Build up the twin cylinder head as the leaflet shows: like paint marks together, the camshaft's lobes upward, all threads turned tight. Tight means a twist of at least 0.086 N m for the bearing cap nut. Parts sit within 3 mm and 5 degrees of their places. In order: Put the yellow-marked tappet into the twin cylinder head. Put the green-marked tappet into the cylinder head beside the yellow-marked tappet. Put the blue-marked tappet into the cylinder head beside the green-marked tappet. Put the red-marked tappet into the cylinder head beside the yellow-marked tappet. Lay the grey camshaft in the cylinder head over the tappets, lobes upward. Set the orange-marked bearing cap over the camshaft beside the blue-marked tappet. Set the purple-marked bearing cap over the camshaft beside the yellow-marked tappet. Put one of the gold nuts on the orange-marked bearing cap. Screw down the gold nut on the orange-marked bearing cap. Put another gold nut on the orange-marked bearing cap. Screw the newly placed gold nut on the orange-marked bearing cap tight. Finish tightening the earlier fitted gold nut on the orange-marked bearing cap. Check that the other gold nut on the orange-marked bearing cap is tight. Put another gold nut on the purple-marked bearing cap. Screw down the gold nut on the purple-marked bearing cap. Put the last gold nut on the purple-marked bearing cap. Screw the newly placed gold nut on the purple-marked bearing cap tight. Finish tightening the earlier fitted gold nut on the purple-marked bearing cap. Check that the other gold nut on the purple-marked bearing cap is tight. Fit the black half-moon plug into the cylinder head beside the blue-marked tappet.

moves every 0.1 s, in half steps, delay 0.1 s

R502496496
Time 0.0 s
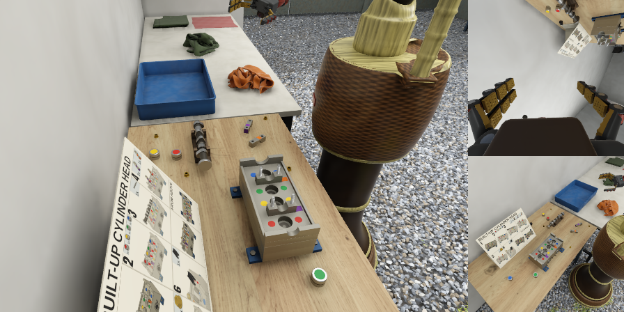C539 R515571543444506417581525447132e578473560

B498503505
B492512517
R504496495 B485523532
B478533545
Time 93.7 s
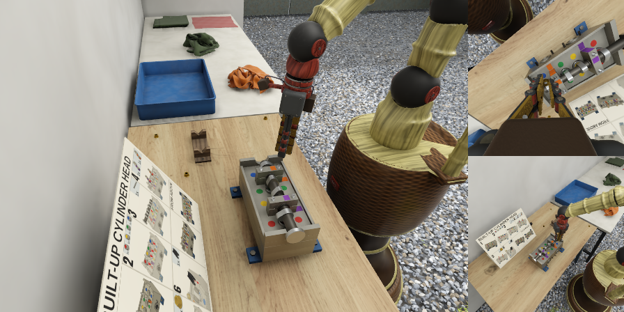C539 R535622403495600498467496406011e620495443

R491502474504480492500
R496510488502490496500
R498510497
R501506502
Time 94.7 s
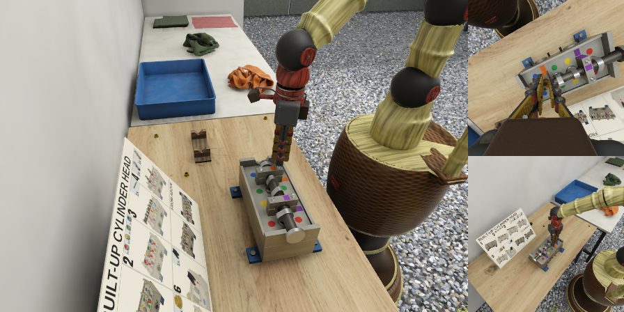C539 R533623398500600500478500402011e611497438

R501506502
R501506502
R501506502
R502506503
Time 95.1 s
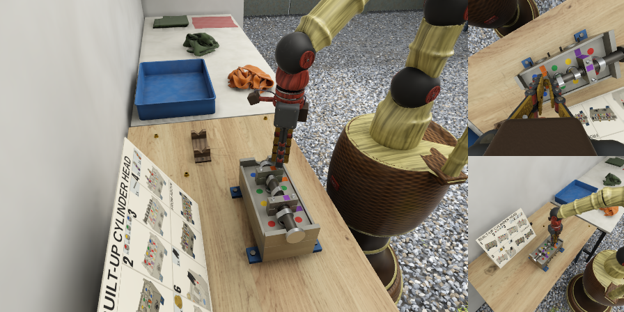C539 R533625398500600500478500402011e610498437

hold
hold
R502500503499522498500
R502500503499548498500
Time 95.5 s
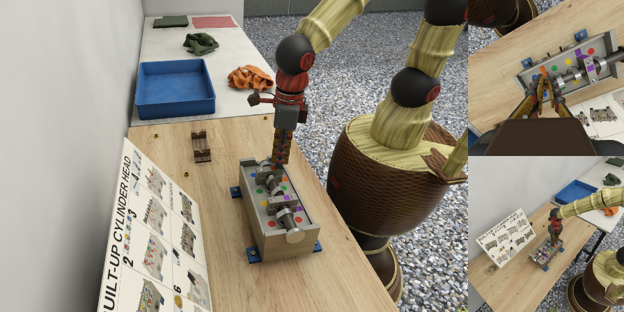C539 R533626398500600500478500402011e610498437

R502500503500576500500
R502500503500598500500
R502500503500610500500
R502500503499612498500
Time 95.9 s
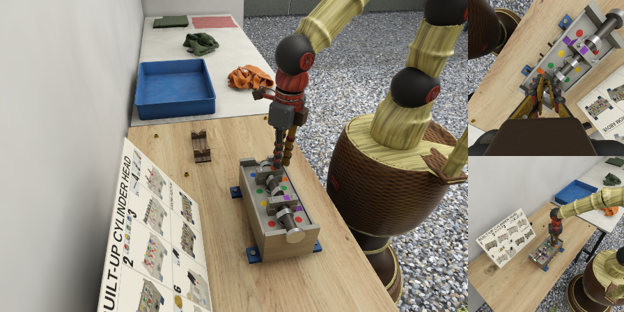C539 R533626398500600500433500426011e610498437

R502500503499612498500
R502500503500612500500
R504500505500612500500
R504500505499612498500
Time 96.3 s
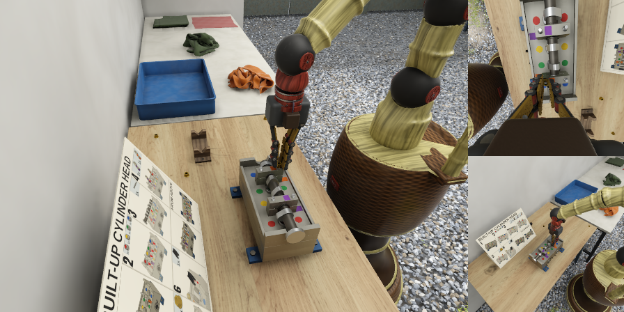C539 R533626398499600500400499498011e610498437

R504500505499612498500
R504500505500612500500
R504500505500612500500
R504500505499612498500
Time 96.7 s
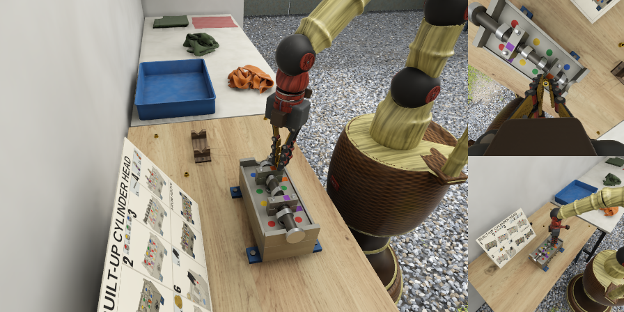C539 R533626398499600500430499571011e610498437

R504500505499612498500
R504500505500612500500
R505500504500612500500
R505500504500612500500
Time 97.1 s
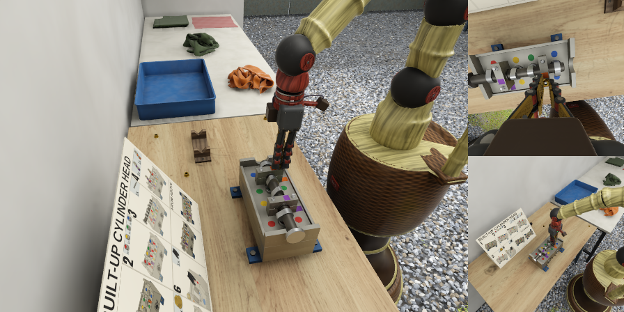C539 R533626398499600500503500600011e610498437

R505500504500612500500
R505498504499612498500
R505498504499612498500
R504498502500612500500
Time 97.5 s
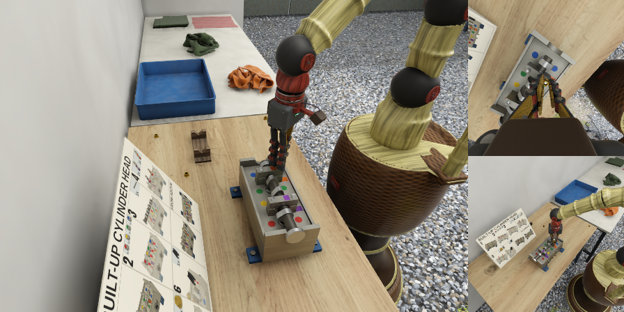C539 R533626398500600501575500566011e610498437

R504498502500612500500
R504498502500612500500
R502498503500612500500
R502498503500608500500
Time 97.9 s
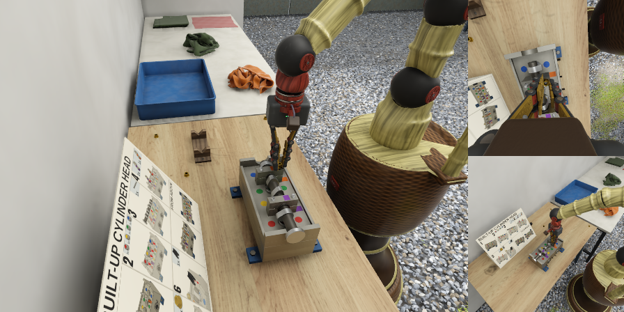C539 R533626398500600501600500491011e610498437

R502498503500590500500
R502498503500566500510
R504498502500538500509
R504498502500510500500
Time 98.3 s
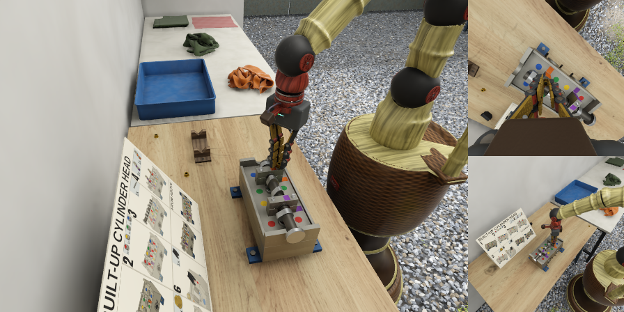C539 R533626398500600501574500432011e610498437

R502498503500470500500
R502498503500432500500
R502496503500404500500
R501496502500392500500
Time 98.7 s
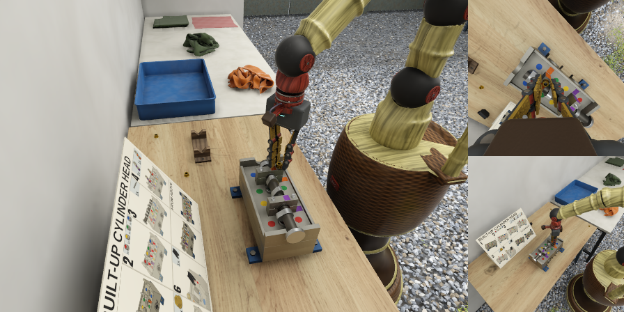C539 R533626398500600501580500440020e610498437

R501498502500388500500
R500498503500388500500
R501496504500386500500
R501496502500386500500
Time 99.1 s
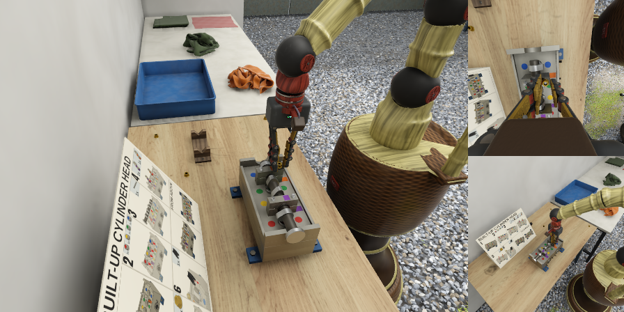C539 R533627398500600501597500524020e610498437

R501496502500388500500
R501496502500388500500
R501496504500386500500
R502498503500386500500
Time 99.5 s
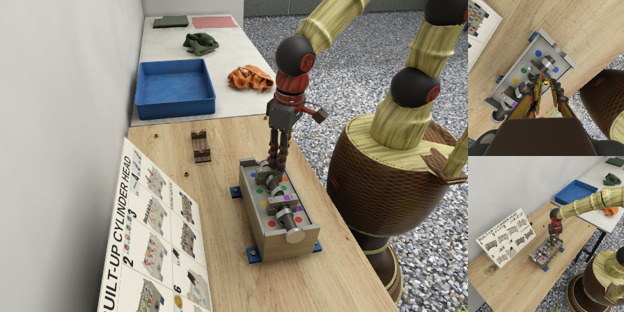C539 R533626398500600501548500588020e610498437

R501498502500388500500
R501496502500388500500
R500496503500386500500
R501496504500386500500
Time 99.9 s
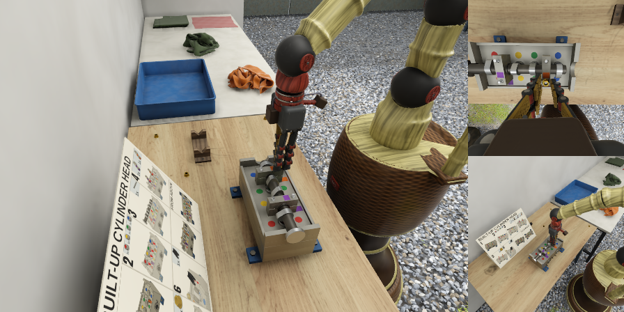C539 R533626398500600500477500597020e610498437

R502496503500388500500
R501496502498388501500
R501498502500386503500
R502498503501386502500
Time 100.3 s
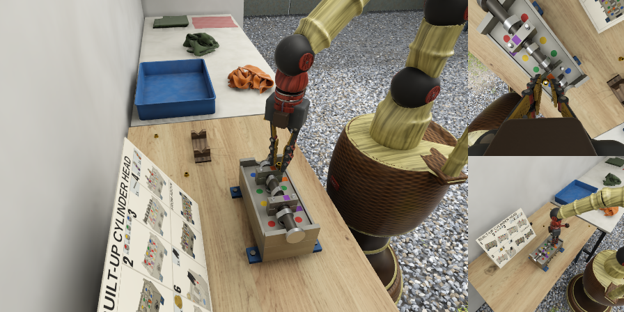C539 R533626398500600500408500539020e610498437

R502496503500386500500
R500496503500388500500
R500496503500388500500
R501496502500388500500
